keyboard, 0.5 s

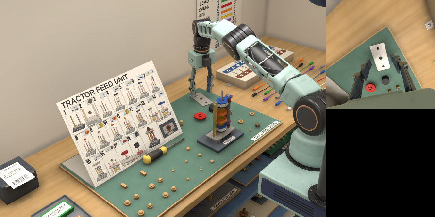R 130 890 1617, -1 100 -2, 89 1 46, 68. Base. Camera 1748, -2 52 86, 100 4 0

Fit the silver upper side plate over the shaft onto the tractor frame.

> d1 f12 s3 q1
